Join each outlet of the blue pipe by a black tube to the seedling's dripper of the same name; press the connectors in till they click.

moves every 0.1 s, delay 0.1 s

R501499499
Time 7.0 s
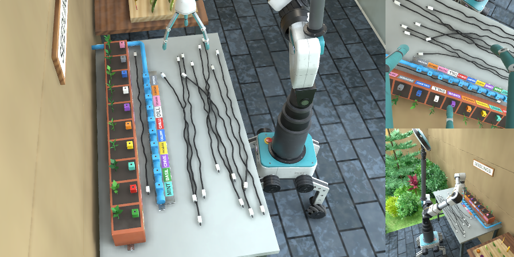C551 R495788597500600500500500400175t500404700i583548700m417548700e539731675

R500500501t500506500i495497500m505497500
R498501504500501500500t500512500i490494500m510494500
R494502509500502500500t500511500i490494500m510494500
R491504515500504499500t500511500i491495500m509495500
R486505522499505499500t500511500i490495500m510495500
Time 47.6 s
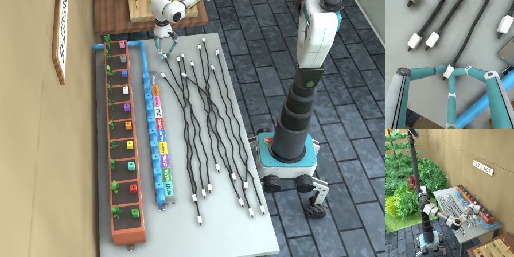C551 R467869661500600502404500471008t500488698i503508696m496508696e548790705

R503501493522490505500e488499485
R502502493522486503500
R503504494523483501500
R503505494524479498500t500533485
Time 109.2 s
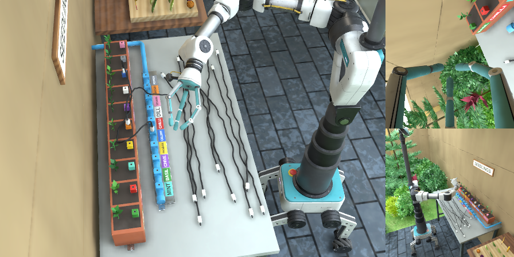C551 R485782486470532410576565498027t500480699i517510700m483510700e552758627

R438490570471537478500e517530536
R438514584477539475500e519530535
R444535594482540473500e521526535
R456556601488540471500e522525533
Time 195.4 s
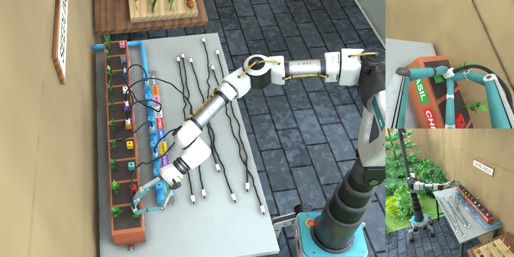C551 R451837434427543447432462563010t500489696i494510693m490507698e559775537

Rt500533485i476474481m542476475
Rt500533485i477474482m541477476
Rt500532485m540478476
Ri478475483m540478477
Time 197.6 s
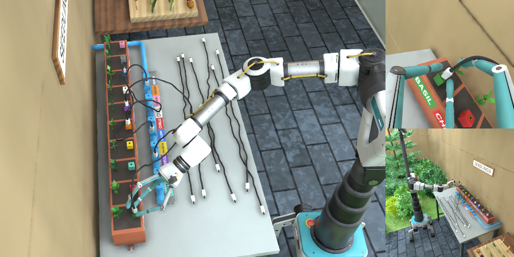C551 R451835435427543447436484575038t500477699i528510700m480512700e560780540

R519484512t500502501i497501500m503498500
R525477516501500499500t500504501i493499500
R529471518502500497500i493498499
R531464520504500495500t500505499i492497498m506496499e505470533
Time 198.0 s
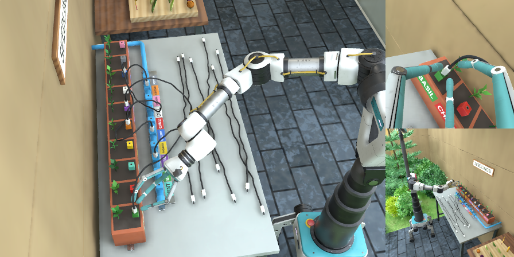C551 R457830439427543447437487577032t500478700i523511700m482511700e562779548

R533461521506500493500t500500499i497500500m500500499e505463531
R535460522507500490500t500499500m499501500e505458527
R535461522508500488500
R530468518508500488500
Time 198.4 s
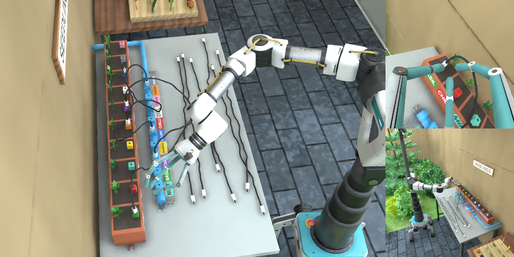C551 R468818447430551450436487576026t500480699i517510700m484509699e564768560

R522477513507499490500
R513488506
hold
R502498500501500499500
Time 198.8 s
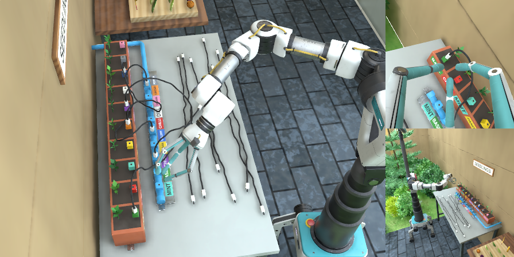C551 R477809453437563454435489575027t500480700i517510700m483510699e565758564

R501499499
hold
hold
R502499498499500500500
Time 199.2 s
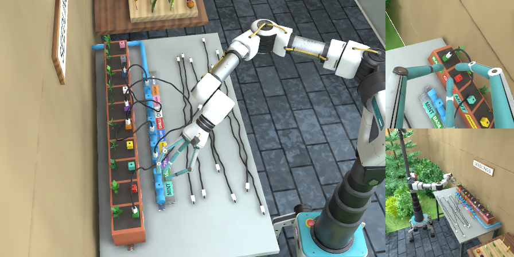C551 R477809453438564455435489575027t500480700i517510700m483510699e565757564

R504499496497501499500
R507498494495501497500e501501502
R510497491492502494500e501500502
R513495488489502492500e502499504
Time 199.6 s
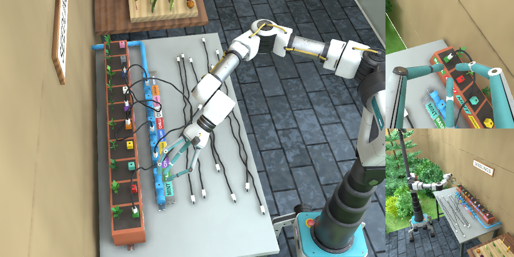C551 R478809452439563453435494576027t500480700i517510700m483510699e565758564

R517493484485503490500e502500505
R519490482482504487500e503501507
R522487480479505484500e503501507
R523484479476506482500e504500508
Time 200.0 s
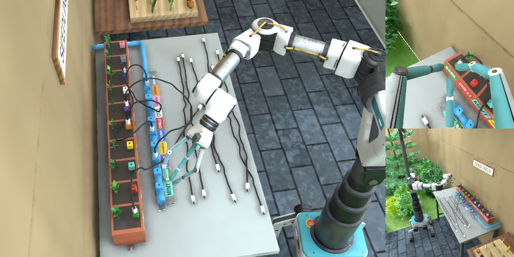C551 R484806447445562444439517578027t500480700i517510700m483510699e566757566

R524480479473508479500e504500508
R523475480470509477500e505501510
R522470481468510474500e505505511
R519465482466512471500e506504512
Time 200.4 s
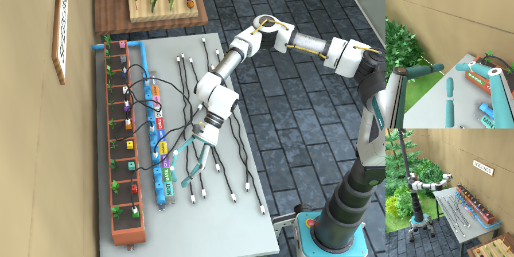C551 R493799439454554429457556571027t500480700i517510700m483510699e567756568

R515461485465513468500e505504510
R510457490463515465500e507503513
R504455495461516462500e507504513
R495454502460518460500e507506513
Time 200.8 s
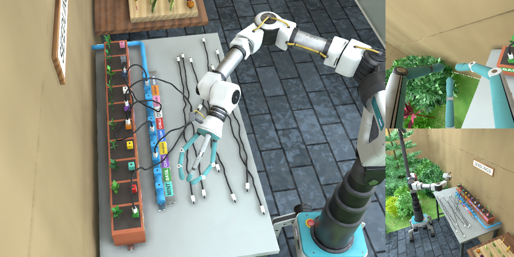C551 R498784433459538417497591542027t500480700i517510700m483510699e569755572

R487455509459520458500e508507514
R479458517458522456500e509506515
R471463526457523454500
R465471534457525453500
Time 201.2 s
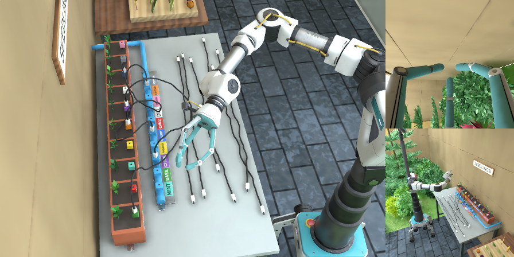C551 R492767437452518414550586490027t500480700i517510700m483510699e571755576

R459482542456526452500e509505514
R456493549456528451500e509506514
R456508554457529450500
R459520554459529451500
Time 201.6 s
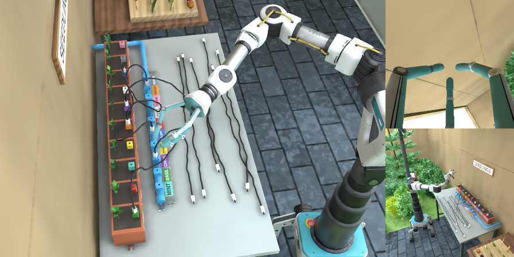C551 R478760451436509424574535442027t500480700i517510700m483510699e574754581

R468530546460529451500
R478539535462527452500
R488545524465525453500e499494498
R496548518468525454500e497489495
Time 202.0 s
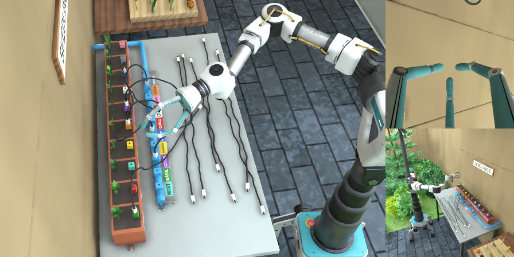C551 R463772471420523444541452422027t500480700i517510700m483510699e576755583

R502550519471526455500e498488496
R506551529474529457500e500488499
R508550549478533460500e508488508
R510544578482539463500
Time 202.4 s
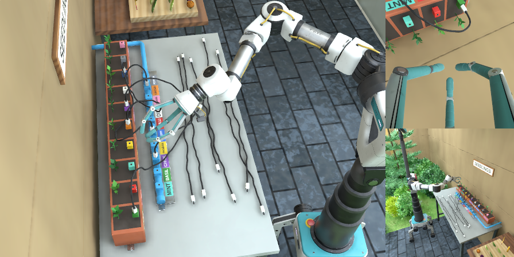C551 R463792481424548457482420443027t500480700i517510700m483510699e576752582

R515537610487543465500
R524530631491545468500
R536523636495543470500
R549519627496538472500
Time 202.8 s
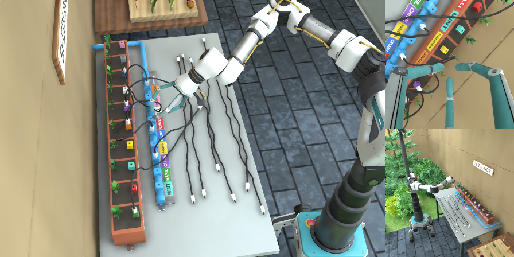C551 R469807521434573485429432480027t500480700i517510700m483510699e584749592

R559515611497534473500
R565512595496530475500
R568510579496526476500
R567507565496522477500
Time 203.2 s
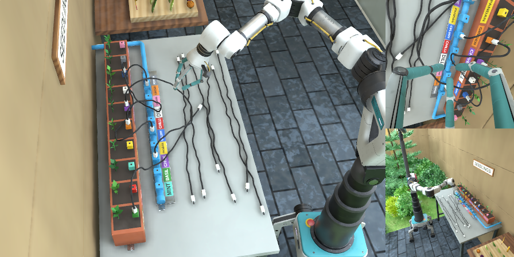C551 R491814562458591503411458517027t500480700i517510700m483510699e599749605

R565504553496518479500
R561502542496515481500
R556500534496513483500
R549499526496511485500
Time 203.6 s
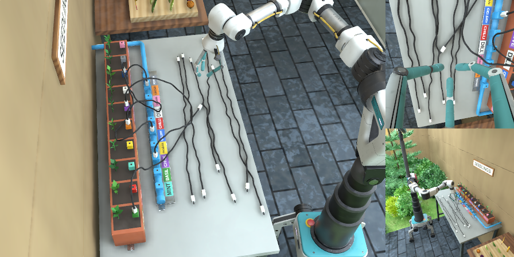C551 R515817581482598504409482538027t500480700i517510700m483510699e612750612

R541499519497508488500
R532498514497506490500
R524498509498504493500
R516498505499503495500
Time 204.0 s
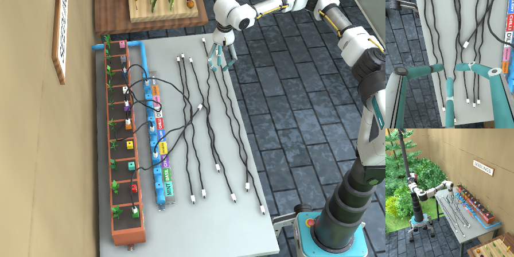C551 R530817588497600500412497548027t500480700i517510700m483510699e619751616

R509499502
hold
hold
hold
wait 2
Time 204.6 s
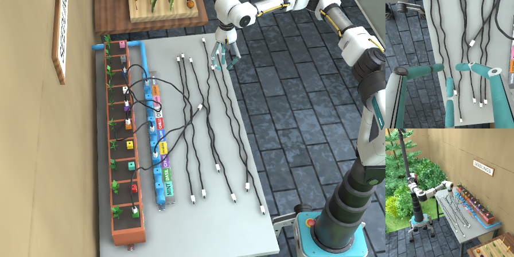C551 R533817589500600500413500549027t500480700i517510700m483510699e621752616

R500499498
hold
hold
R501499499
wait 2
R498504499
R495511498
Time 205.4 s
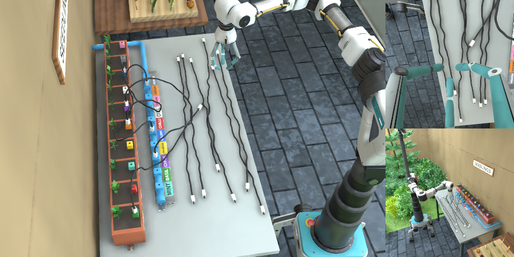C551 R533817589500600500413500549027t500480700i517510700m483510699e621752616

R487520497
R480525495
R471523494
R463518493
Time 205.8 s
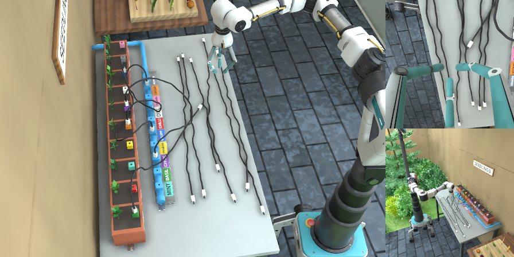C551 R529823589501600500413500549027t500480700i517510700m483510699e617752615

R459512493
R459507493
R466504494
R476502495
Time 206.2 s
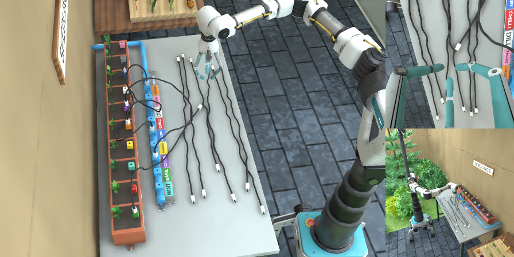C551 R515829587501600500413501549027t500480700i517510700m483510699e604753609

R488501497
R496499498
hold
hold
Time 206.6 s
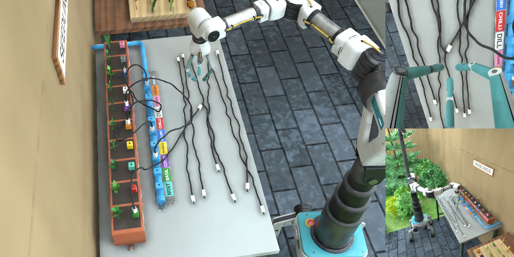C551 R508830586500600500413500549027t500480700i517510700m483510699e599753605

hold
R501506499
R501514499500499500500
R501529498500498500500e498509499
R501540498e496511498
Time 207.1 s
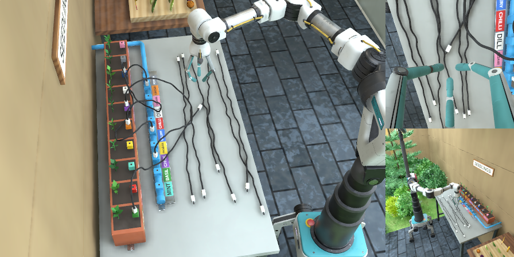C551 R508831586500600500413500549027t500480700i517510700m483510699e599754605

R501547498500497500500
R500547498
R501539498500497501500
R501528498
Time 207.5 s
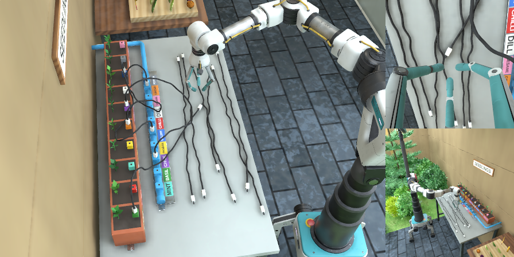C551 R508847585501600500411501546027t500480700i517510700m483510699e597758604

R501514499
hold
R501500499500500500500
hold
